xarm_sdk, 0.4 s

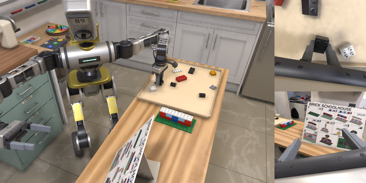R 639 -246 213, 40 91 -7, 87 -36 33, 110. L 209 385 26, 0 0 -100, 63 -78 0, 31. Base. Camera 1235 -91 818, -75 25 -61, 31 95 1
right.set_servo_cartesian([639.5, -245.8, 213.0, 102.4, -70.3, 144.7])
right.set_gripper_position(850)
left.set_servo_cartesian([209.3, 385.1, 25.5, 180.0, -0.1, 39.1])
left.set_gripper_position(236)
base.move(0.0, 0.0, 0.0)

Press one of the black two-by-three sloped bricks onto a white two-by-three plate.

right.set_servo_cartesian([639.6, -246.0, 213.1, 102.4, -70.3, 144.7])
left.set_servo_cartesian([262.8, 370.3, 67.7, 179.9, -0.2, 40.4])
left.set_gripper_position(0)
base.move(-0.2, 0.0, 0.0)
